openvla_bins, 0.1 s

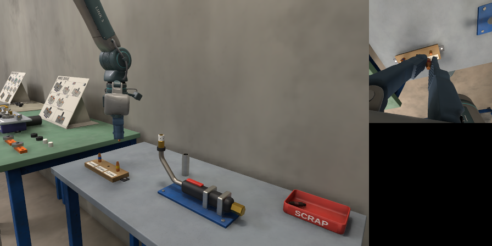R -224 41 795, -2 98 22, 29 22 -93, 10. Camera 369, 2 -97 -22

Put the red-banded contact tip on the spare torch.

143 119 118 128 124 127 0
